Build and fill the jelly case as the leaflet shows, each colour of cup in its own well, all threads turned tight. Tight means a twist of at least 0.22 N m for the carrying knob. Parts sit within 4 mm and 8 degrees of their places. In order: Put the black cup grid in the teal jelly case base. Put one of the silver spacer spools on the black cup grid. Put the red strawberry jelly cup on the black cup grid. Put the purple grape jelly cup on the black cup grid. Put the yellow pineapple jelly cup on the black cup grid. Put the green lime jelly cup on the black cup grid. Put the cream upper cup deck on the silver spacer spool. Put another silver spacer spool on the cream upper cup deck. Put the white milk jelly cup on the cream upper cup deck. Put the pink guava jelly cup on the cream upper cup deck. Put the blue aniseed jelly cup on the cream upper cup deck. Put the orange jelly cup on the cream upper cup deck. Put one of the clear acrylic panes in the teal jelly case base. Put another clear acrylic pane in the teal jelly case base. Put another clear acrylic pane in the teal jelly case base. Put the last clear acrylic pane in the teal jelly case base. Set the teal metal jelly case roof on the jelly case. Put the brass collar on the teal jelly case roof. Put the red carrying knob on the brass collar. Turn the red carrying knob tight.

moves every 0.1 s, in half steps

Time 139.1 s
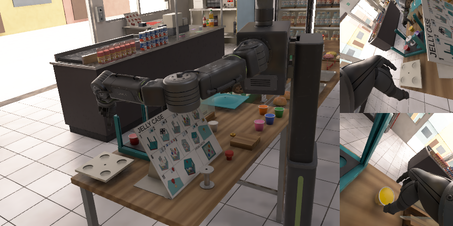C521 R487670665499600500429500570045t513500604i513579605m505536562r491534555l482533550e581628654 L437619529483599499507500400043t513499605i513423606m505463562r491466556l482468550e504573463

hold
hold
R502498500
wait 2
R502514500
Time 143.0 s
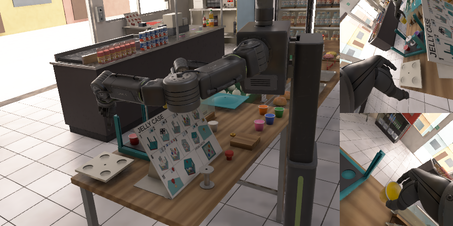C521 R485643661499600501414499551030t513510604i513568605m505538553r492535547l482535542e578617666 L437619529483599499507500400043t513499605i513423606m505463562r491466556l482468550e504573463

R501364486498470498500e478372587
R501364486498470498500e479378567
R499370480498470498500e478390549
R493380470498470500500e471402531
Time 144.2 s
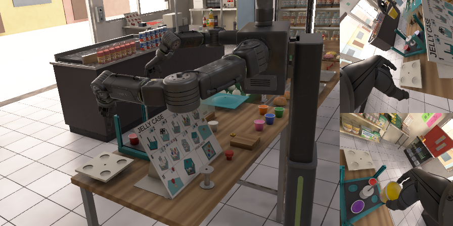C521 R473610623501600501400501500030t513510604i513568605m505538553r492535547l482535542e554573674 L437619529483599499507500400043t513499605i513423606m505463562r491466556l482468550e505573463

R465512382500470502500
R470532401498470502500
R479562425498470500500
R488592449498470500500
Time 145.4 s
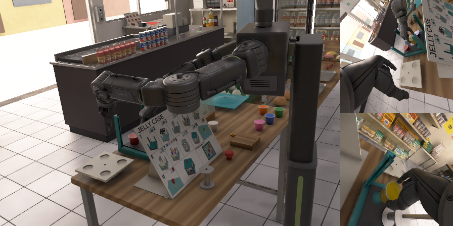C521 R465661599500600501414501449030t513510604i513568605m505538553r492535547l482535542e542596655 L437619529483599499507500400043t513499605i513423606m505463562r491466556l482468550e505573463

R500580492500484502500
R502546496
R504518498500496502500
hold
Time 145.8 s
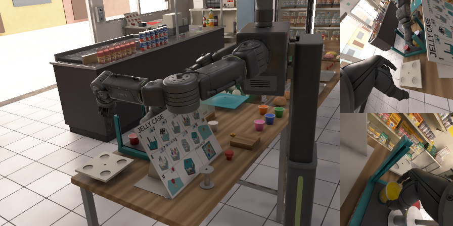C521 R465669598500600501417500444030t513510604i513568605m505538553r492535547l482535542e542601651 L437619529483599499507500400043t513499605i513423606m505463562r491466556l482468550e505573463

hold
hold
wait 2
R502504502
R504510504498500502500e500500494
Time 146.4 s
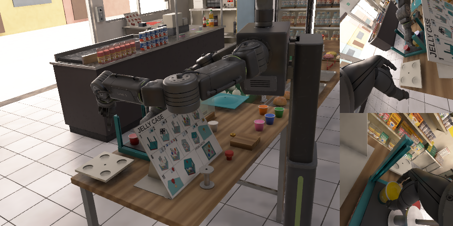C521 R465669598500600501417500444030t513510604i513568605m505538553r492535547l482535542e542601651 L437619529483599499507500400043t513499605i513423606m505463562r491466556l482468550e505573463

R504516506
R504518504
R504516504
R504512502500500502500
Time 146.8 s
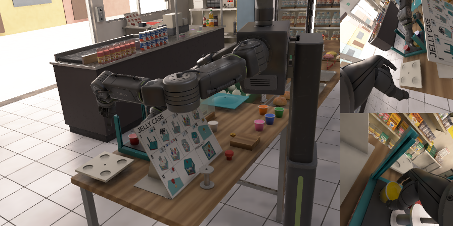C521 R465673599499600500417499444030t513510604i513568605m505538553r492535547l482535542e542602650 L437619529483599499507500400043t513499605i513423606m505463562r491466556l482468550e505573463

hold
R504502500
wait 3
Rt500507500i500493500r500501500
Rt500502500i500497500
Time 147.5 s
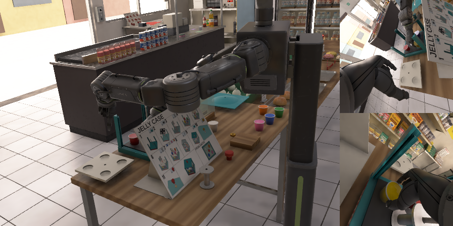C521 R465673598498600500417499444030t513510604i513568605m505538553r492536547l482535542e543602650 L437619529483599499507500400043t513499605i513423606m505463562r491466556l482468550e505573463

R502496500t500499500i500501500r500499500
R502492500t500499500r500499500
R504480502t500498500i500502500
R504466502t500498500i500502500
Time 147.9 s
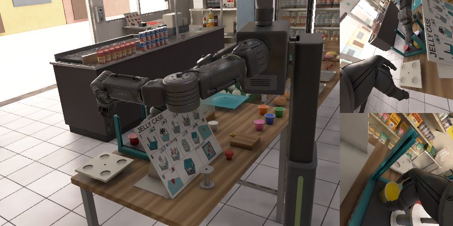C521 R465672598498600500417499444034t513508604i513571605m505538553r492535547l482535542e543602650 L437619529483599499507500400043t513499605i513423606m505463562r491466556l482468550e505573463

R506440504t500495500i500505500m500500501r500500501l500500501
R506416506t500493500i500507500m500499505r500499503l500499503
R506394508t500495500i500505500m500498506r499501504l501497504
R506382510m500499506r500499505l500499503e498440538
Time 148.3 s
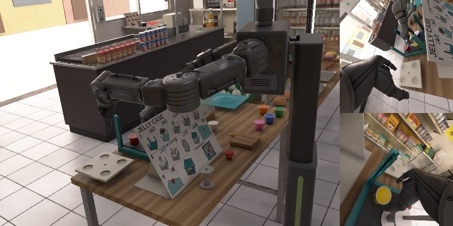C521 R465657599498600500417498444042t513502605i513577605m505536558r492535550l482533546e543597655 L437619529483599499507500400043t513499605i513423606m505463562r491466556l482468550e505573463

R507374512m500500505e496434536
R507370512r500500502l500500501
R507368514r500500502l500500501
R509372514l501499503
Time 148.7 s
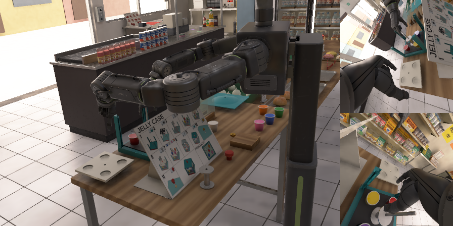C521 R466635601498600500417498444043t513501604i513577605m505536562r492534554l482533547e543585662 L437619529483599499507500400043t513499605i513423606m505463562r491466556l482468550e505573463

R513386527r500500502
R518406539
R524438555l500500501
R525464559e532478535
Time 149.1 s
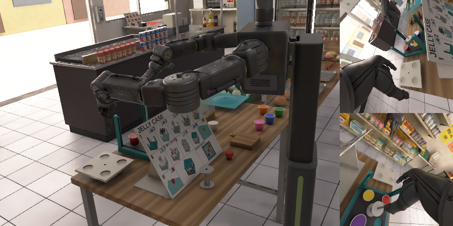C521 R469620608498600500417498444043t513501604i513577605m505536562r492534555l482532550e546578667 L437619529483599499507500400043t513499605i513423606m505463562r491466556l482468550e505573463

R520484545
R511494525
hold
hold
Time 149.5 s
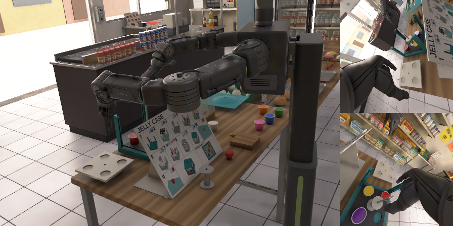C521 R470619613498600500417498444043t513501604i513577605m505536562r492534555l482533550e550576671 L437619529483599499507500400043t513499605i513423606m505463562r491466556l482468550e505573463

hold
hold
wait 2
R506498502
hold
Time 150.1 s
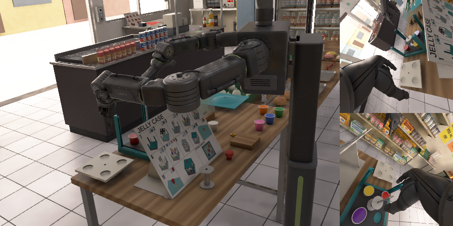C521 R470619613498600500417499444043t513501604i513577605m505536562r492534555l482533550e550576671 L437619529483599499507500400043t513499605i513423606m505463562r491466556l482468550e505573463

hold
hold
B500499499
B500494492
B500485480
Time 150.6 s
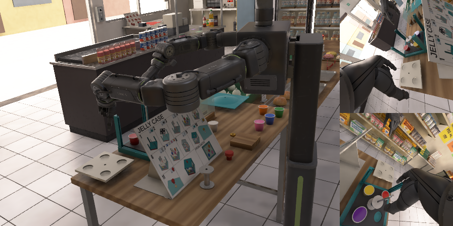C521 R471619614498600500417499445043t513501604i513577605m505536562r492534555l482533550e551576672 L437620530483599499506500400043t513499605i513423606m505463562r491466556l482468550e504573465

B499475465
B498465452
B498457441
B497451434
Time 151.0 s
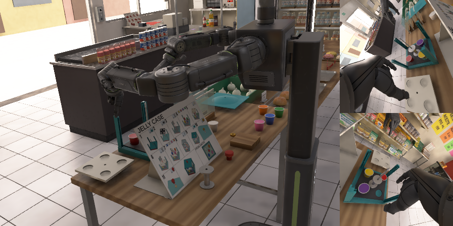C521 R486619644498600500410499457043t513501604i513577605m505536562r492534555l482533550e574576690 L441619566483599501493500400043t513499605i513423606m505463562r491466556l482468550e498573491

R504498500 B496448429
B496447427
B497449429
B497452434
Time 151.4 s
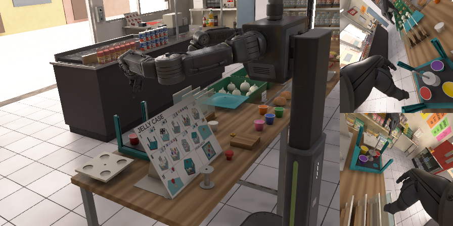C521 R518619686498600500403498477043t513501604i513577605m505536562r492534555l482533550e613576712 L457619619484599505471500404043t513499605i513423606m505463562r491466556l482468550e497573534

B497457441
B498465451
B499474464
B500485479
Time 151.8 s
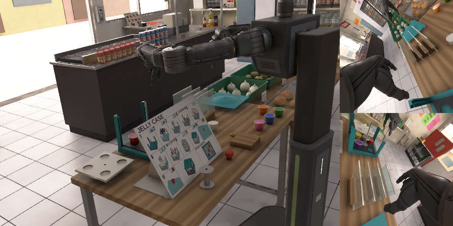C521 R546619711498600500400498492043t513501604i513577605m505536562r492534555l482533550e643576722 L476619654484599507457499410043t513499605i513423606m505463562r491466556l482468550e501573563

hold
hold
hold
hold
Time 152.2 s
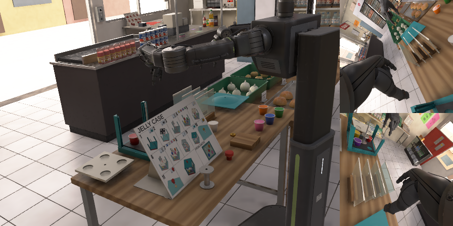C521 R547619712499600501400499493043t513501604i513577605m505536562r492534555l482533550e645576723 L476620656485599507456500410043t513499605i513423606m505463562r491466556l482468550e502573566

hold
hold
hold
hold
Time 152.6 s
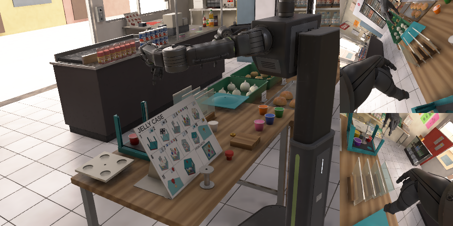C521 R548619713498600501400498493043t513501604i513577605m505536562r492534555l482533550e645576723 L477619657485599507456500410043t513499605i513423606m505463562r491466556l482468550e502573566

hold
hold
hold
hold
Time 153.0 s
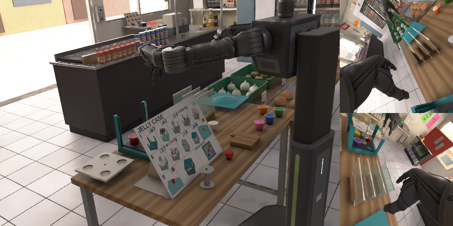C521 R547619712499600501400499493043t513501604i513577605m505536562r492534555l482533550e645576723 L476619656485599507456500410043t513499605i513423606m505463562r491466556l482468550e502573566

R523498519500508500500 L532498505500502500500t500501500i500498500
R544498540500514500500 L562498509500504500500
R567498563500524500500 L595498514498508498500
R585498578500528500500 L619496517498510498500
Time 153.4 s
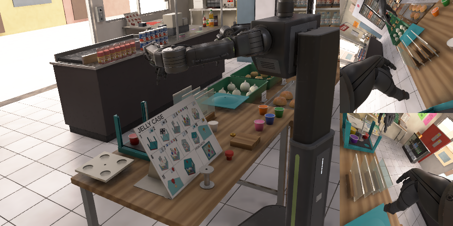C521 R553619718499600501400499500043t513501604i513577605m505536562r492534555l482533550e651576724 L484619657485599507454500411045t513500605i513421606m505463562r491466556l482468550e502573564

R592498586498532500500 L631498522498510498500
R594500588498532498500e584490500 L635498522498512496500
R594500588500534498500 L633500520496512496500
R594500588500534498500 L633498520496512496500e495502532
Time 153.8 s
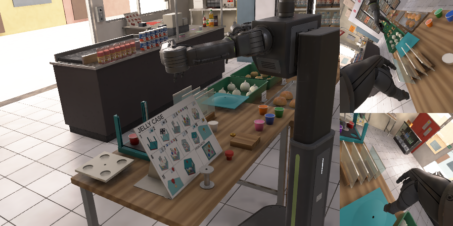C521 R569619733499600500402499519043t513501604i513577605m505536562r492534555l482533550e666575724 L507619661487599507449499414045t513500605i513421606m505463562r491466556l482468550e502573565

R592498588500534498500 L633498520498510496500e494500542
R590498586500532498500 L635498520498510496500e492500546
R583500578500528498500 L635500520498512496500
R569500563500524498500 L633498522498512496500
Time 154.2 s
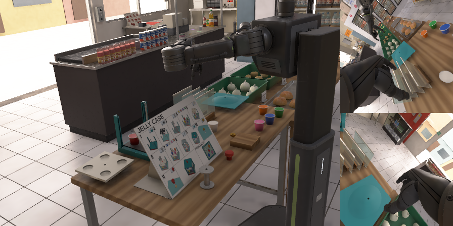C521 R584619748500600500407500538043t513501604i513577605m505536562r492534555l482533550e678573722 L530619665489599506444498417045t513500605i513421606m505463562r491466556l482468550e501573573

R544498540500516500500 L631498522498512496500
L631498520498510496500
R506498504 L631500520498510496500
L633500520498512496500
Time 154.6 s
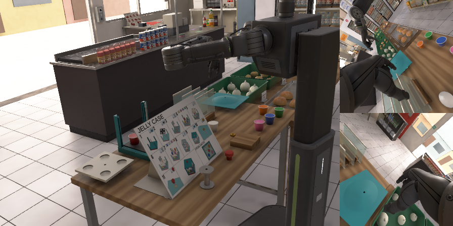C521 R590619753500600500410500544043t513501604i513577605m505536562r492534555l482533550e682573721 L553619669491599505438498421045t513500605i513421606m505463562r491466556l482468550e501576587

L633500520498512496500e519510611
L633498520498512496500
L631500520498510496500
L629504520498510496500
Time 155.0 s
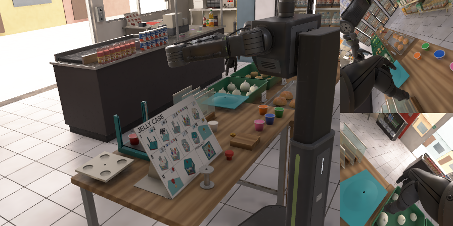C521 R590619753500600500410500544043t513501604i513577605m505536562r492534555l482533550e682573721 L576619673493600504433498426045t513500605i513421606m505463562r491466556l482468550e505578607

L623518517500510496500
L617534517500512496500
L607556515500512496500
L600576512498512498500
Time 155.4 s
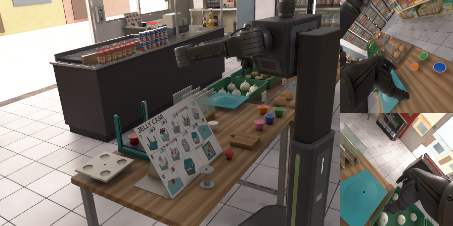C521 R590619754500600500410500544043t513501604i513577605m505536562r492534555l482533550e682573721 L596625676495600503428499430045t513500605i513421606m505463562r491466556l482468550e515584624

L594588510498510498500
L592594510498510496500
L592594510500510496500
L592596510500512496500e577560535
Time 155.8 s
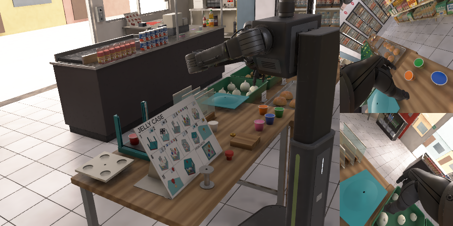C521 R590619753500600500410500544043t513501604i513577605m505536562r492534555l482533550e682573721 L613640679497600502424499435045t513500605i513421606m505463562r491466556l482468550e528595633

L592596510500512496500
L590596512498512496500
L590596512498510498500e592578506
L588594512500510498500e599596484
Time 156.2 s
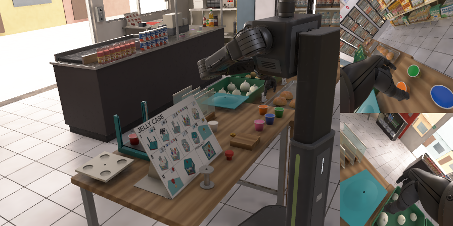C521 R590619754500600500410500544043t513501604i513577605m505536562r492534555l482533550e682573721 L629656681499600500420499440045t513500605i513421606m505463562r491466556l482468550e542606638

L578584509500508498500e597596470
L564570505500508498500e586580466
L538546502e557550474
L516524499
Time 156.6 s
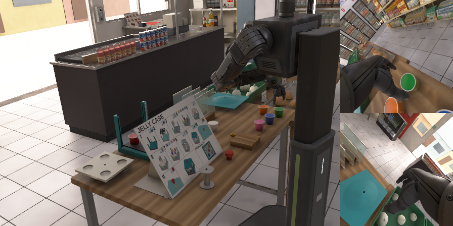C521 R590619753500600500410500544043t513501604i513577605m505536562r492534555l482533550e682573721 L641669683500600499417499444045t513500605i513421606m505463562r491466556l482468550e557619633

hold
L498502498
hold
hold
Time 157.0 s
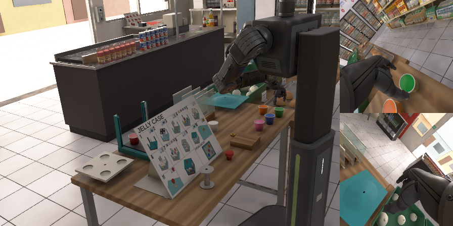C521 R590619753500600500410500544043t513501604i513577605m505536562r492534555l482533550e682573721 L642670683500600500417500445045t513500605i513421606m505463562r491466556l482468550e558620632

hold
hold
R496498494 L498500496
hold
hold
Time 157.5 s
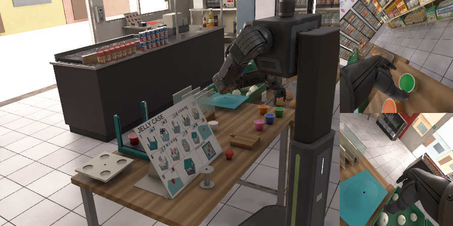C521 R589619753500600500410500544043t513501604i513577605m505536562r492534555l482533550e681573721 L642670683500600500417500444045t513500605i513421606m505463562r491466556l482468550e558621632

hold
hold
L500514498e508514490
L500532498t500499500i500501500e517528477
L500548498e525536467
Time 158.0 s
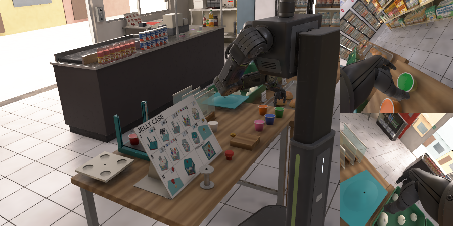C521 R589619753500600500410500544043t513501604i513577605m505536562r492534555l482533550e681573721 L642673683500600500417500445044t513499605i513422606m505463562r491466556l482468550e559623631

L500552498500500498500t500494501i500506501m500500498r500500498l500499499e530534465
L500546498t500497500i500503500m500500501r501500500l500500501e523526475
R500498496 L500534498m500500501l500500501e517516485
L498520498i500501499m500500501r500500501
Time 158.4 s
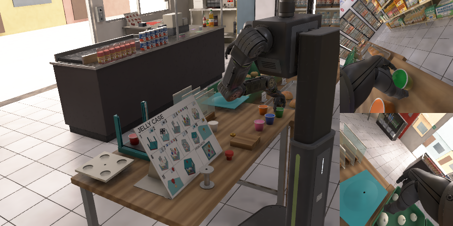C521 R589619753500600500410500544043t513501604i513577605m505536562r492534555l482533550e681573721 L642681683501600499417500445039t513496605i513425606m505463563r492466555l482467550e563628626

L498508498t500499499i500502499
Li500503500
Lt500497500i500505500
Lt500495500i500506500
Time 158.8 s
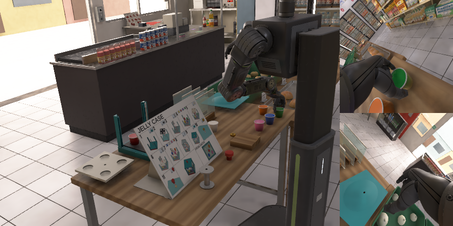C521 R589619753500600500410500544043t513501604i513577605m505536562r492534555l482533550e681573721 L641682683501600500417500445035t513494605i513430605m505463563r492466556l482467550e563628625

hold
Lt500496500i500505500
Lt500499500i500503500
Lt500494500i501507500m500500498r500500498l500500498
Lt500491499i501509499m500500497
Lr500500497l501500498
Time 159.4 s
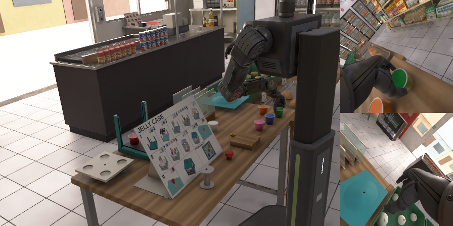C521 R589619753500600500410500544043t513501604i513577605m505536562r492534555l482533550e681573721 L641682683501600500417500445030t513491604i513434605m505463560r492466554l482467549e563628625

Lt500490499i500510499m500500497l501500498
Lr500500498
Lm500500497r500500498l500500498
hold
Lm500500497r500500498l500500498
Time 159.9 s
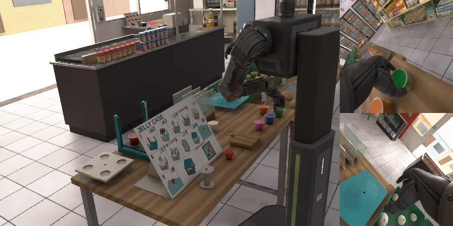C521 R589619753500600500410500544043t513501604i513577605m505536562r492534555l482533550e681573721 L641682683501600500417500445029t513491604i512434605m505463557r492466551l482467546e563628625

L496490498500498500500
L492474498500496500500m500500498r500500498l500499498
L476450497500490500500
L458426496500484500500m500499498r500499498
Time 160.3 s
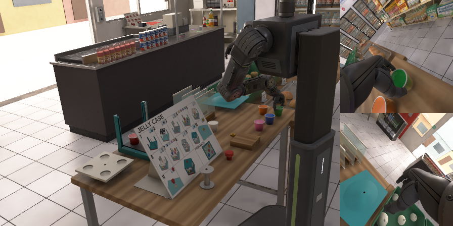C521 R589619753500600500410500544043t513501604i513577605m505536562r492534555l482533550e681573721 L640678683501600499418500443029t513491604i512434605m505463554r492466549l482466544e562628625

L436406497500476500500
L422396497500470500500
L414390496500466502500
L412388496500464502500r500499499l500499499e430468499
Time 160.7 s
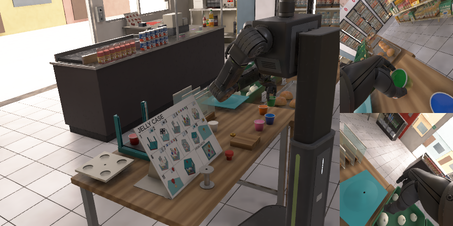C521 R589619753500600500410500544043t513501604i513577605m505536562r492534555l482533550e681573721 L628661683501600500428501430030t513491604i512434605m505462553r492466548l482466544e551626622

L412388496500464502500e415440516
L410388496500464500500e403414530
L410388498500466500500e400392534
L410388496498466500500e403378530
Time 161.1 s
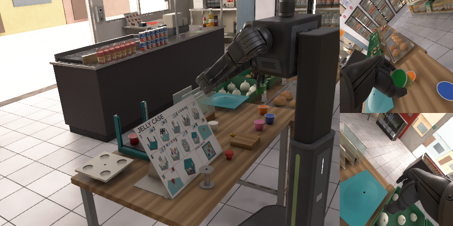C521 R589619753500600500410500544043t513501604i513577605m505536562r492534555l482533550e682573721 L613642683501600500445501417030t513491604i512434605m505462553r492465547l482465543e536614626

L410388496498464500500e409364522
L410388496498464500500e415354512
L410390496500464502500e422344501
L406396494500466502500e431344483
